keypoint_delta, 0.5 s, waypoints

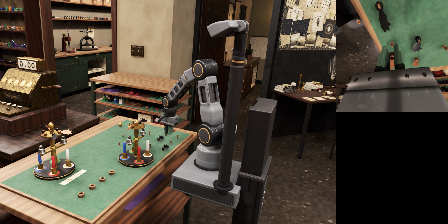R 33 628 1575, 0 100 0, -86 0 51, 13. Base. Camera 731, 1 30 95, 100 -4 0

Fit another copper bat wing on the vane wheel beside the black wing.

R419371387482500499522500502 B500500500
